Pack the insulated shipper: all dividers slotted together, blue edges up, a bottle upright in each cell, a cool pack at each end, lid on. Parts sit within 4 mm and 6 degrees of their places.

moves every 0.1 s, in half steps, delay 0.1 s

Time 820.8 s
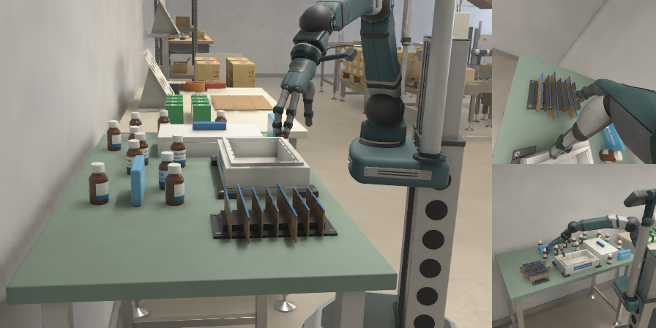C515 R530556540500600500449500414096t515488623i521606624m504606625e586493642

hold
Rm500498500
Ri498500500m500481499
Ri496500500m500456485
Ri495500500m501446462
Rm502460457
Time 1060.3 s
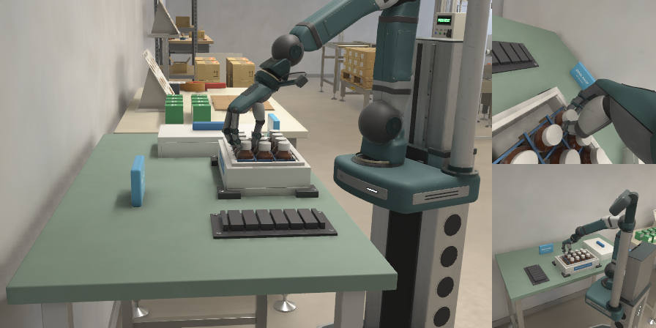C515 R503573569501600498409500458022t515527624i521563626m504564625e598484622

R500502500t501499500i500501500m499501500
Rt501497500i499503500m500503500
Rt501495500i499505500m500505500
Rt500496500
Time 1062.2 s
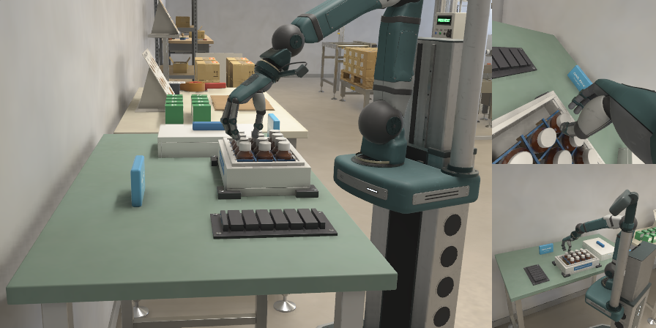C515 R503567569501600498409500458031t516524625i521570626m504570626e601484623

Rt498456493i501547488m500540494
Rt500455486i500542485m500545488
Rt499467484i500530484m501536485
Rt501482486
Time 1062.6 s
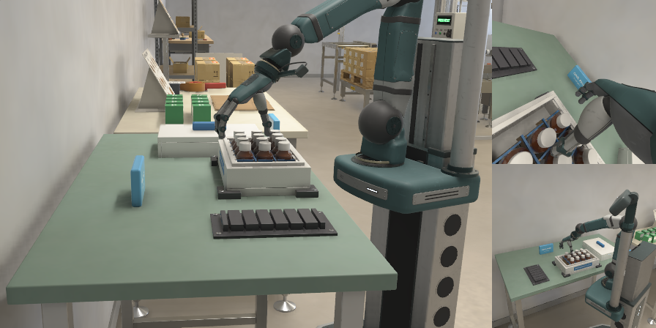C515 R503567569501600498409500458096t514482620i522615617m504608621e601484623

Rt501492492m500511493
Rt501496496
R497500507498502501500t501502503i499497504m500499502
R488500532498512501500t500502501i499498501m500498501
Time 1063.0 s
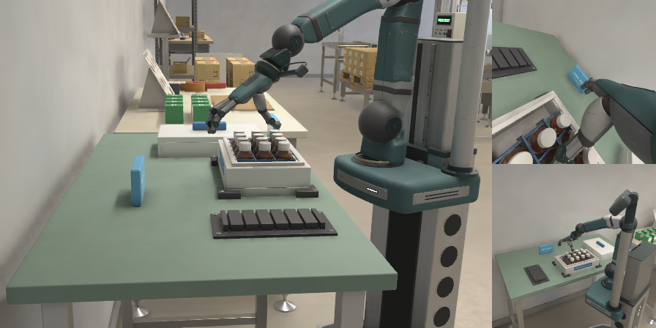C515 R503567569501600498409500458096t515464607i522629607m504629609e601484623

R477500560497522499500t500503502i500497503m500497502
R468500586497530499500
R463500603497536499500
R459500613496538501500
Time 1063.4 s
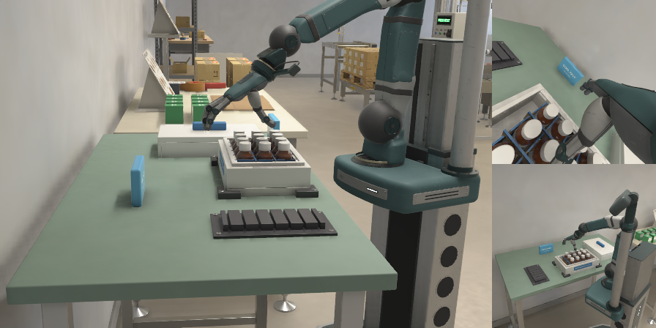C515 R498567580501600495404499472096t515467609i521627610m504627611e602484622

R459500616496538501500t500500501
R460500617498538501500t500501500i500497501
R461500619498538501500t500504503i500495503m500498502
R461500619498536501500t500500501i500501500m500500501
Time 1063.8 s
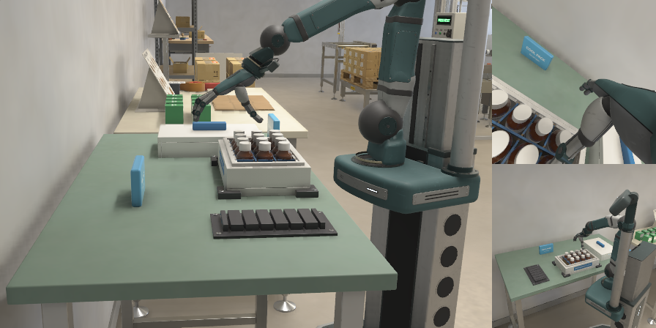C515 R489567605499600492400499503096t515468610i521624611m504626611e600484619

R464500620497536502500t500499500
R467500622497536502500m500501499
R472500621497534502500
R477500622497534502500
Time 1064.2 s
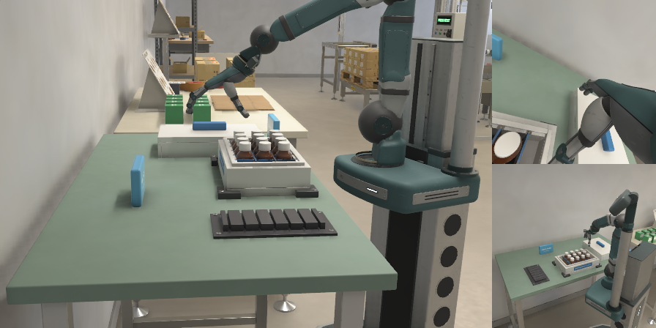C515 R482567626496599489404499526096t515468611i521626611m504626612e595483618

R484500625498534504500
R494500626498534504500
R503500625498534504500
R513500623497534502500
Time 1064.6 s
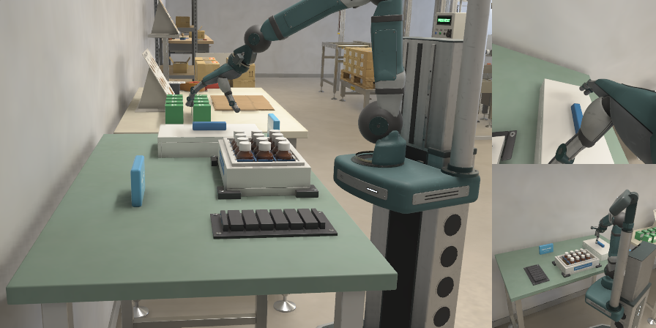C515 R478567650491599488413498549096t515468610i521626611m504626612e587483619

R524500621496534505500
R541500617496536505500
R553500611496536505500
R568500604498536504500
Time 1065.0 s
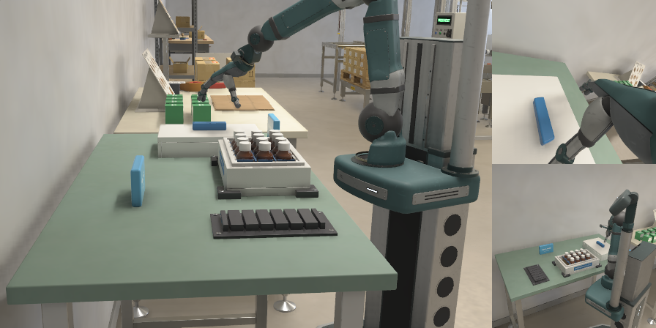C515 R482567674485598487429498570096t515468610i521626611m504626612e584484622

R580502596498534504500
R591500584498534504500
R600500573498534504500
R607500561498534504500
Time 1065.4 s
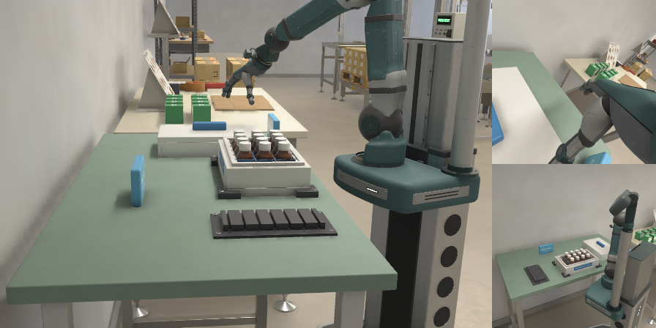C515 R497567693478597489449499586096t515468610i521626611m504626612e587483622

R612500554498534504500
R614500550499534503500
R616500546499536503500
R617502543499536503500
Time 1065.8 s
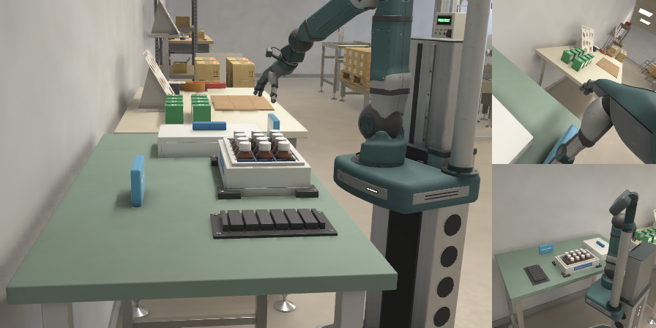C515 R521567705472596494475499597096t515468610i521626611m504626612e594483614

R617500543499536503500
R617500543499536503500
R618502542499538503500
R618502542499538503500
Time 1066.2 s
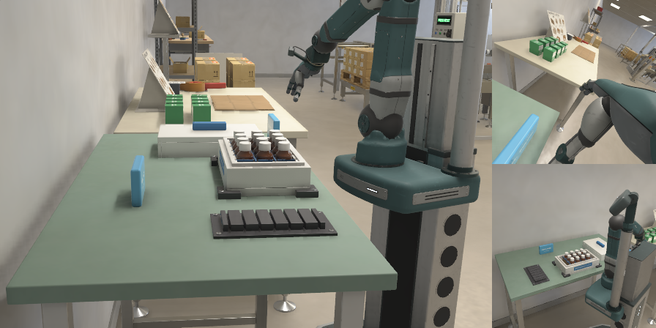C515 R541567712468595500498499600096t515468610i521626611m504626612e595484609

R615504540499536503500
R596510533501530502500
R573516524501522502500
R545512514500512500500
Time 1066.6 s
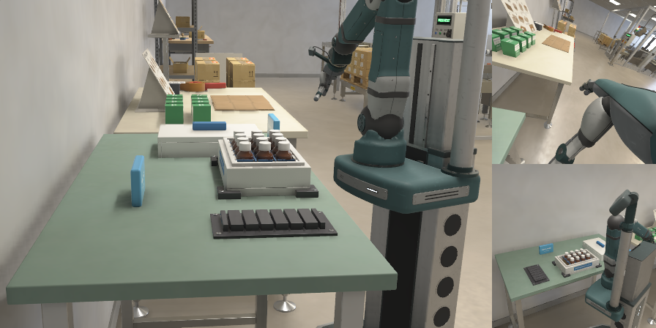C515 R564568721466594509525500597096t515468610i521626611m504626612e592484609

hold
hold
hold
hold
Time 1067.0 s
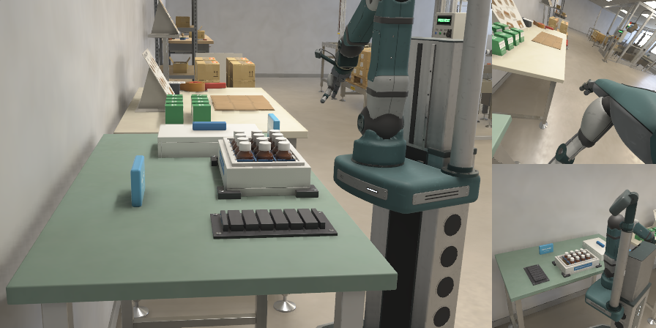C515 R568569722466594510528500596096t515468610i521626611m504626612e592484609

hold
B501500504
B503500515
B506500532
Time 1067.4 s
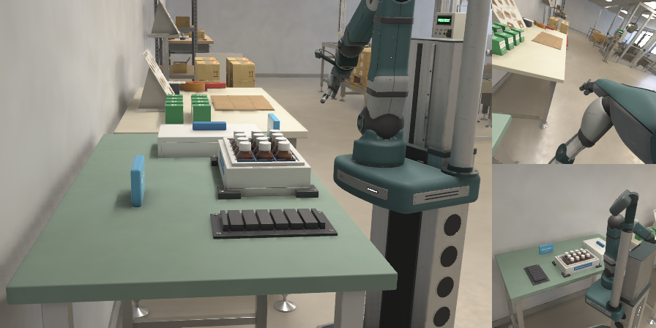C515 R567569722467594510528500596096t515468610i521626611m504626612e592484609

B510500547
R497500499 B513501559
B514501566
B514501569
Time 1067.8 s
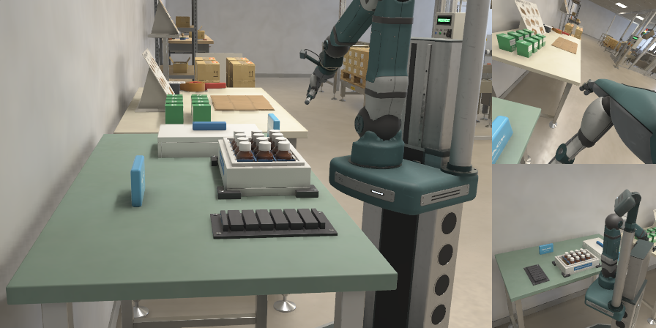C515 R549570713465594504513500599096t515468610i521626611m504626612e591484606

B514501568
B513501562
B511501552
B508500539
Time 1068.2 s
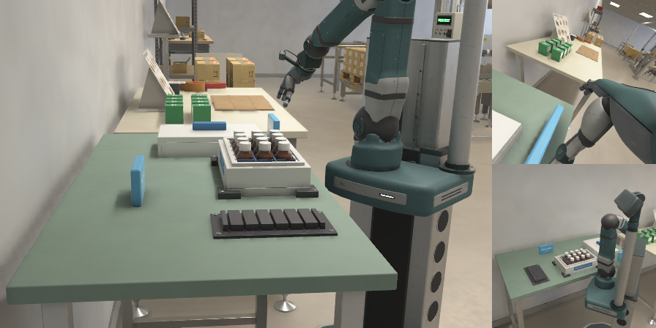C515 R528570697465594498493500600096t515468610i521626611m504626612e590484600

B504500523
R501500502
hold
hold
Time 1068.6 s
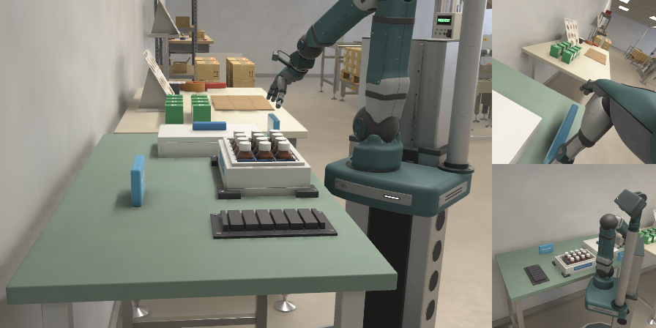C515 R523570692465594496488500599096t515468610i521626611m504626612e590484598

hold
hold
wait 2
R503516501
R503532501
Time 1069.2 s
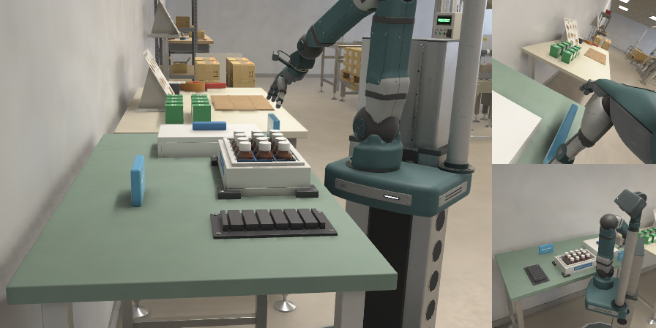C515 R523570692465594496488500599096t515468610i521626611m504626612e589484599

R501538502
R501536502
R501534502
R500530500
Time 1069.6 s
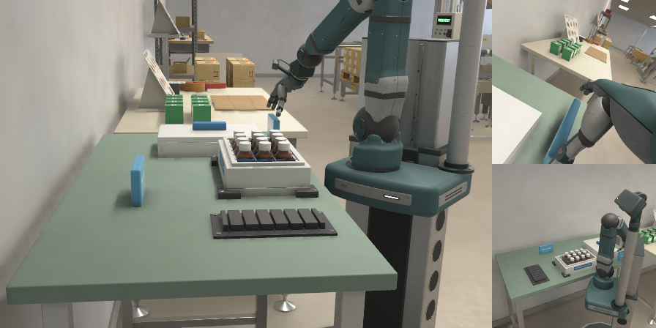C515 R523577692466594496488500599096t515468610i521626611m504626612e588483602

R502518499
hold
hold
Rt500503503i500493505m500495504
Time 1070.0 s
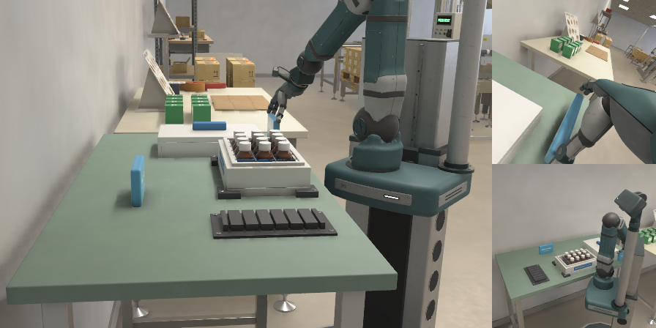C515 R523581692466594496488500599096t515468610i521626611m504626612e586483604

Rt500505504
R500500500i500493505m500495504
Rt500500499i500494504m500495504
R498502501500500500500t500497498i500495504m500496504
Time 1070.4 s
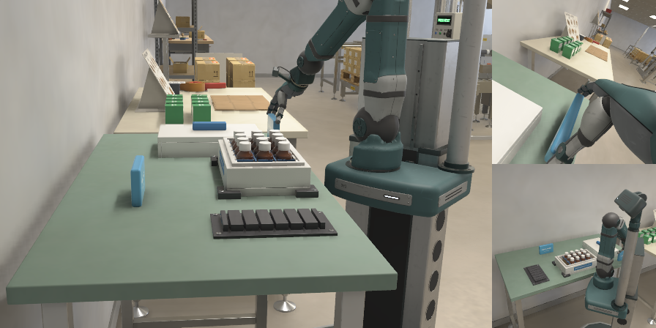C515 R523581692466594496488500599096t515471613i521619616m504621616e586483604

Ri500497502m500495503
R500500500t500498499i500500499m500494504
Rm500494503
Ri500501499m500495503
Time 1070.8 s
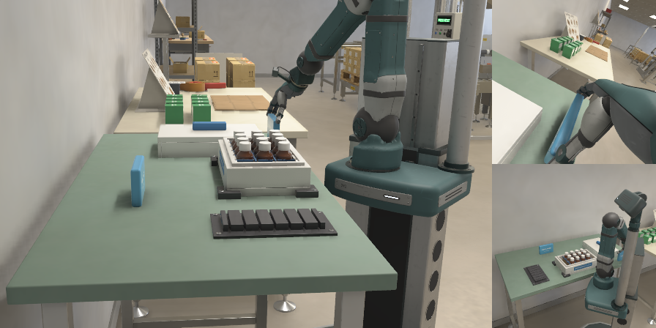C515 R523581692466594496488500599096t515468611i521616618m504615621e586483604

Rt500505503i500496502m500498500
Rt500515508i499489505m500495500
Rt501524511i499482506m500491501
Rt500525511i499482505m500488502
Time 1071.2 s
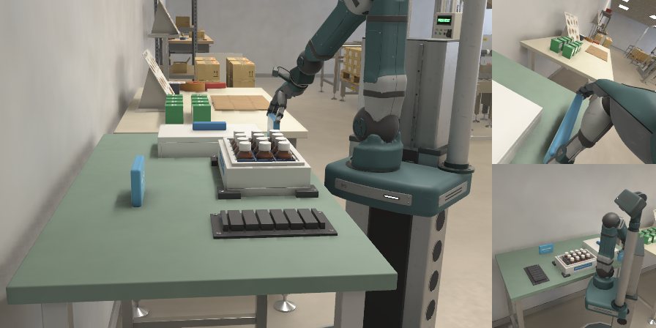C515 R523581692466594496488500599096t516472614i521613619m504613621e586483604

Rt500525509i499479506m500485503
Rt499526508m500484503
Rt498525508i500478506
Rt497523507m501483503
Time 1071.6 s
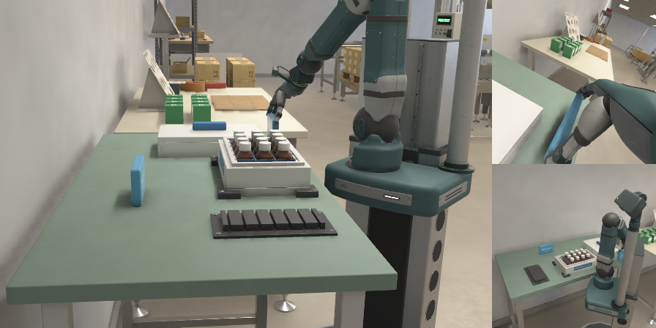C515 R523581692466594496488500599096t518476617i521614619m504613621e586483604

hold
Rt496522507m501482503
R501500502
R501484502
R500462500t496522506i499476506
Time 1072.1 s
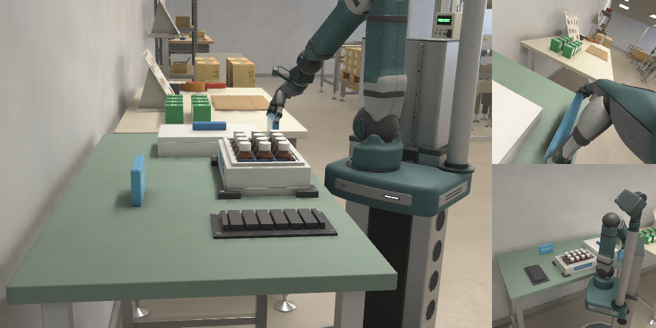C515 R523580692466594495488500599096t516475617i522614619m505613622e586483604

R495432496
R485410491500496500500
R466404481500490500500t498520506m500481503
R449410469500484500500
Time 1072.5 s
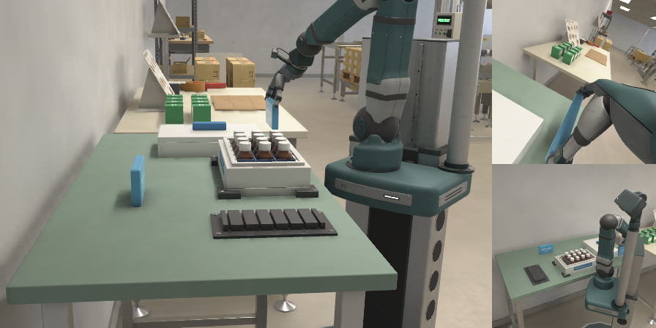C515 R521565691466594495486500599096t515476617i522614619m505614622e590484598

R429430458500478500500
R415450451500476500500t498519506m500480503
R404470445498474501500
R400484442499472503500
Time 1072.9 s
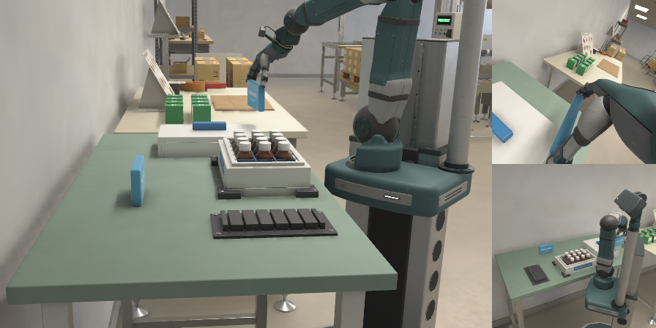C515 R506552682467594489470500595096t515476617i522614619m504613622e593484597

R397494438499472503500t498518505i499475506
R397500438498474501500
R397502438498474501500
R396500436499476503500t497516505
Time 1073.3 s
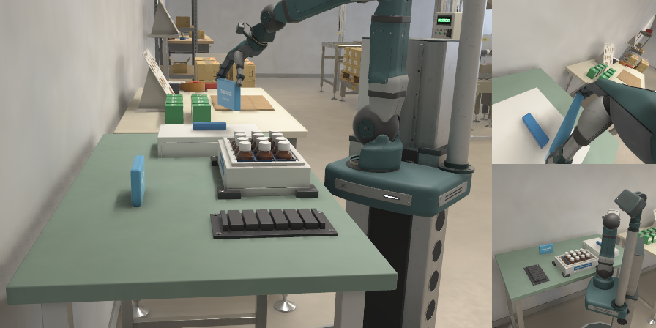C515 R485551670470594483452501588096t516476617i521614619m504613622e589483603

R396500436499476503500
R400500439499478503500
R416502448498482501500
R437502458498488501500
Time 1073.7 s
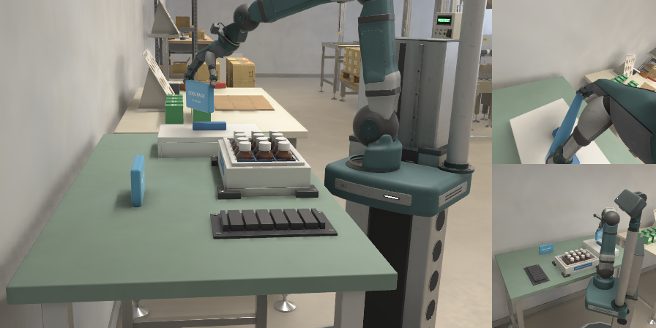C515 R465550658473594478438500579096t515476617i521614619m504613622e578484610

R464500474499494503500t497515505m501479504
hold
hold
hold
